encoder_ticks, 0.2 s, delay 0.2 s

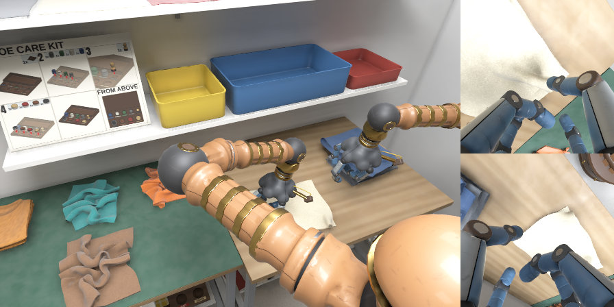R joints 48 82 -91 126 73 -92 -12, 589 -149 195, 18 0 -98, 1 100 0, 54, tips 0 -45 179, -21 0 142, 0 29 179, -72 0 179. L joints 30 91 -112 105 80 -80 70, 631 130 70, 2 21 -98, -99 13 1, 50, tips 0 35 179, -21 0 142, 0 -35 179, -72 0 179. Torso joints 334. Base. Camera 25 507 920, 72 -27 -64, -35 -94 1
2596,2983,1017,3487,2878,1003,1911,54,0,-45,179,-21,0,142,0,29,179,-72,0,179,2394,3078,778,3247,2960,1135,2842,50,0,35,179,-21,0,142,0,-35,179,-72,0,179,334,0,0,2048

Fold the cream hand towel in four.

2596,2983,1016,3486,2877,1004,1911,54,0,-45,179,-20,0,142,0,29,179,-72,0,179,2399,3042,751,3232,2919,1153,2840,50,0,35,179,-21,0,142,0,-35,179,-72,0,179,335,0,0,2048
